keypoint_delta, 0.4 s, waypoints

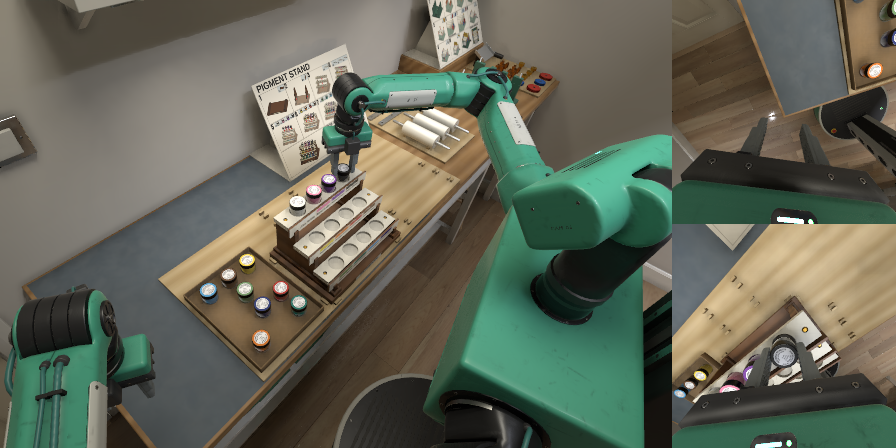R 70 643 775, 0 100 0, 94 0 34, 37. L -257 613 197, 0 100 0, 94 0 34, 48. Camera 832, 6 74 67, 100 -8 0

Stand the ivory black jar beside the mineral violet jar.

R500504500489500496510500503 L500500500500500500500500500
